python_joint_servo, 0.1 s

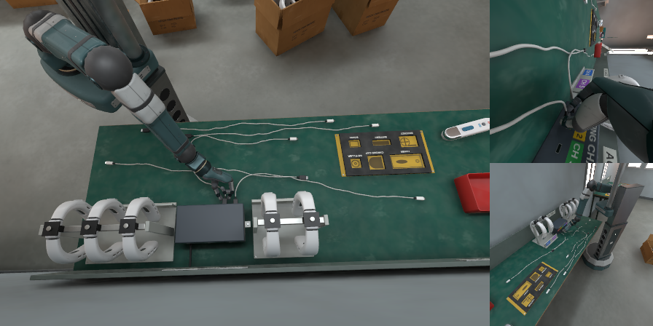R joints -86 70 97 -43 -60, 127 623 33, 55 45 -70, -63 77 0, 6, tips 16 32 125, 16 61 126, 6 44 74. Torso joints 716. Base. Camera 230 823 989, -26 -21 -94, -56 83 -3
arm.servo_j([-1.499, 1.221, 1.688, -0.745, -1.041])
arm.gripper.move(0.006)
arm.move_thumb(0.016, 0.032, 0.125)
arm.move_index(0.016, 0.061, 0.126)
arm.move_middle(0.006, 0.044, 0.074)
torso.move(0.716)
base.move(0.000, 0.000, 0.000)

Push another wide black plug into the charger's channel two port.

arm.gripper.move(0.000)
arm.move_thumb(0.016, 0.039, 0.122)
arm.move_index(0.017, 0.053, 0.123)
arm.move_middle(0.006, 0.044, 0.073)
